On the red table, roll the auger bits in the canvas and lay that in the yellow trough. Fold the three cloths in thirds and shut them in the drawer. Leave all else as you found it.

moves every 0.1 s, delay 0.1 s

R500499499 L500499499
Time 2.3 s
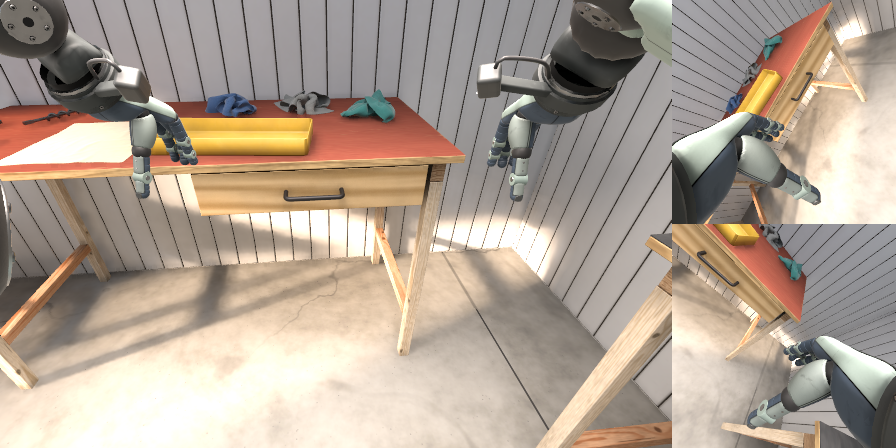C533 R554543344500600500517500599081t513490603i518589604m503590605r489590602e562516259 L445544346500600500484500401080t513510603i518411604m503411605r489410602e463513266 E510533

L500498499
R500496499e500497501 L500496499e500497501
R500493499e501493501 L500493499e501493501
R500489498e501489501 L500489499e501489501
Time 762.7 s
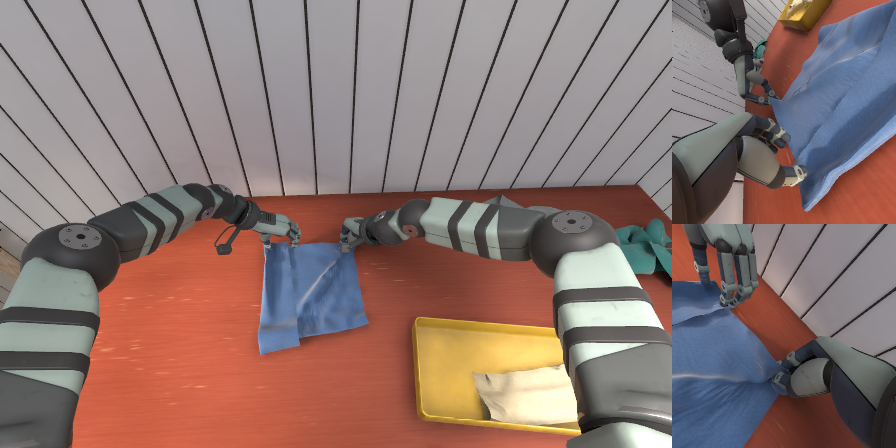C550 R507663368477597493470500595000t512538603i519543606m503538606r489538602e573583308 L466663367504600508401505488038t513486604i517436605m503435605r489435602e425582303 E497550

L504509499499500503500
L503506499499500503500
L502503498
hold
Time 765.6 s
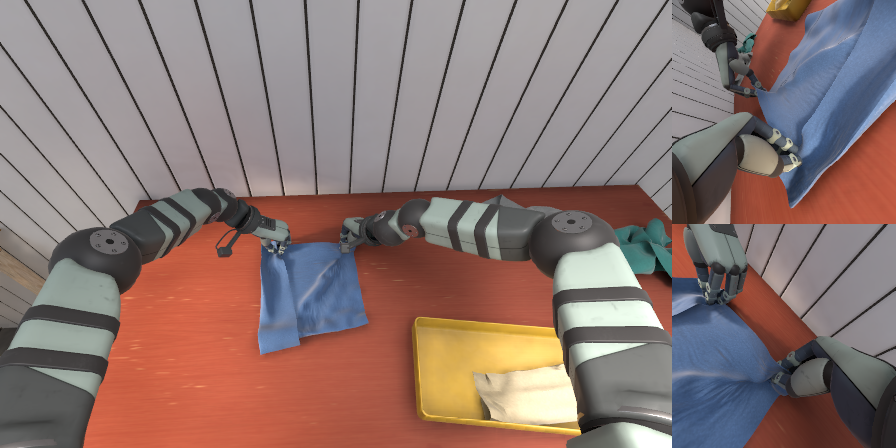C550 R507663368477597493470500595000t512538603i519543606m503538606r489538602e573583308 L463667368500600507401501489000t513471605i518460605m503458607r489462602e427584303 E497550

Lt503467484i498514492m502513493
Lt506459475i497520488m502515491
Lt506462475
L500498498t506464476
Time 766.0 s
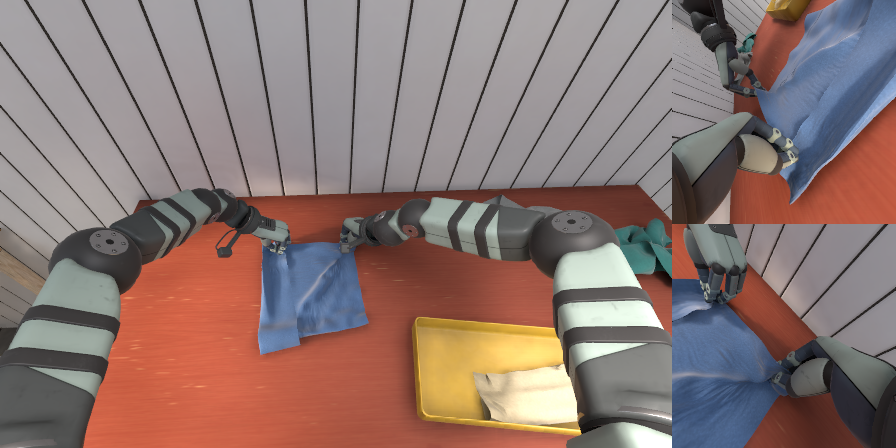C550 R507663368477597493470500595000t512538603i519543606m503538606r489538602e573583308 L463668368500600507401501489000t512464603i518461604m503459606r489462602e427584303 E497550

L498495498500499498500
L497494498500499497500m502515491
L496493497501499497500t506468478
L496493497501499497500
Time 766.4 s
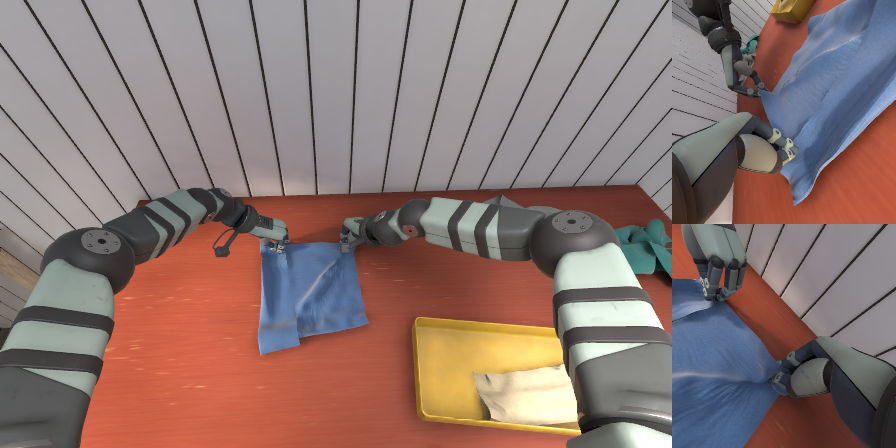C550 R507663368477597493470500595000t512538603i519543606m503538606r489538602e573583308 L462666367503600507401504488000t512461602i518460605m503459606r489462602e424583302 E497550

L496492497500499497500
L496492497500500497500
L496492498500500497500
L496493498501499497500
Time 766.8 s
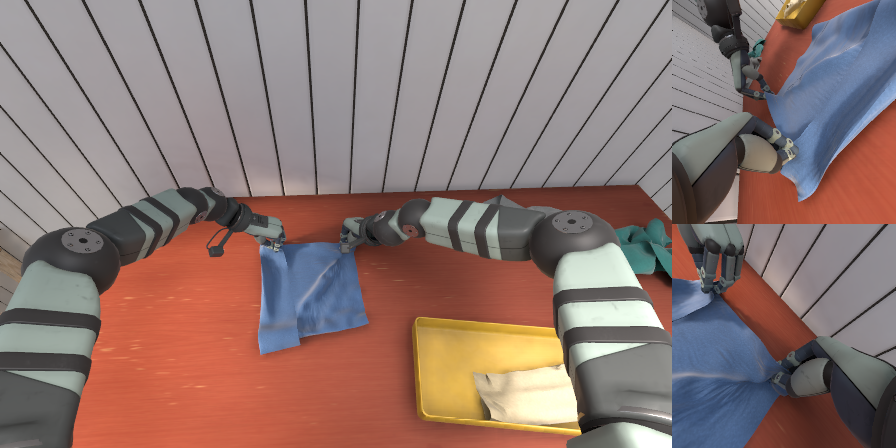C550 R507663368477597493470500595000t512538603i519543606m503538606r489538602e573583308 L460663367507599508401508487000t512461602i518460605m503459606r489462602e421582301 E497550

L496493497501499497500
L497494497
L498496498500500499500
hold
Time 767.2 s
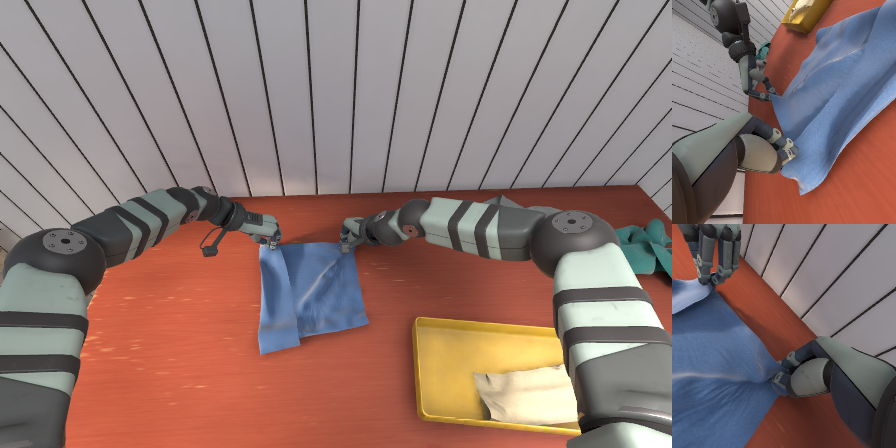C550 R507663368477597493470500595000t512538603i519543606m503538606r489538602e573583308 L459661367510599509402511487000t512461602i518460605m503459606r489462602e418581300 E497550

hold
hold
L497498498501499499500
L493497498501499498500
L490496498501499497500
